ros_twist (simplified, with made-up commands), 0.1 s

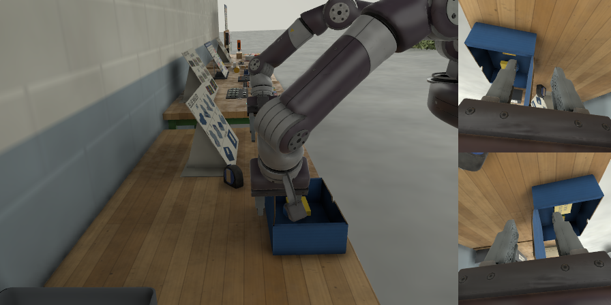R 581 -215 177, 0 52 -86, -100 -1 0, 52. L 582 211 175, -1 -52 -85, 100 0 -2, 52. Base. Camera 638 818 505, 4 -94 -34, -100 -3 -4

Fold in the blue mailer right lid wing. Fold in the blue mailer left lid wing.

right_twist: {linear: {x: 0.007, y: -0.001, z: -0.001}, angular: {x: 0.00, y: 0.00, z: 0.00}}
right_gripper: {position: 0.052}
left_twist: {linear: {x: 0.010, y: -0.005, z: -0.006}, angular: {x: 0.00, y: 0.00, z: 0.00}}
left_gripper: {position: 0.052}
cmd_vel: {linear: {x: 0.000, y: 0.000}, angular: {z: 0.00}}
